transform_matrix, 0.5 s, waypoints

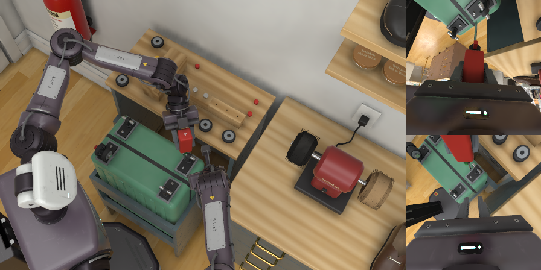R 476 -8 975, 2 43 -90, 98 -18 -7, 20. L 485 109 987, -18 -63 -75, 96 -27 -1, 42. Base. Camera 188 -439 2448, 23 34 -91, 87 -49 3
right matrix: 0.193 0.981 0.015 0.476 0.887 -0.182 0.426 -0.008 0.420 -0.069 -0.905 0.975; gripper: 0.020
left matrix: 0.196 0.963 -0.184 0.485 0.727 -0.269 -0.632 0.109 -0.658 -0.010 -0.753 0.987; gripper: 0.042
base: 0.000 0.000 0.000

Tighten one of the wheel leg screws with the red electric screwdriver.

right matrix: 0.194 0.981 0.015 0.476 0.886 -0.181 0.426 -0.008 0.421 -0.069 -0.905 0.975
left matrix: 0.207 0.961 -0.185 0.483 0.721 -0.278 -0.635 0.108 -0.661 -0.002 -0.750 0.955; gripper: 0.032
